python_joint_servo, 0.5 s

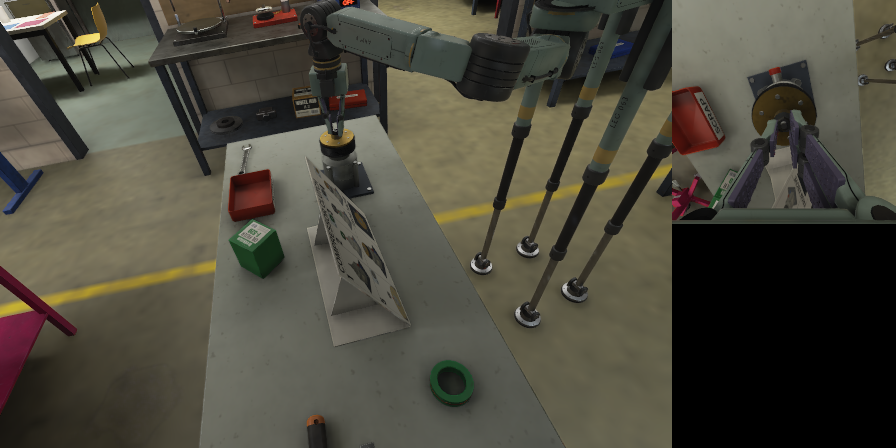R joints -32 103 82 92 76 97 54, 738 -142 188, 0 0 -100, -90 45 0, 14. Torso joints 618. Base. Camera 984 651 638, -18 -70 -69, -93 35 -11
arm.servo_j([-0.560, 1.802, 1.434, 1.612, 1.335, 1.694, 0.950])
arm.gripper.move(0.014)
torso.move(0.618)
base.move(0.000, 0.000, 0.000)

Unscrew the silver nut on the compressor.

arm.servo_j([-0.573, 1.877, 1.499, 1.626, 1.263, 1.624, -0.024])
arm.gripper.move(0.000)
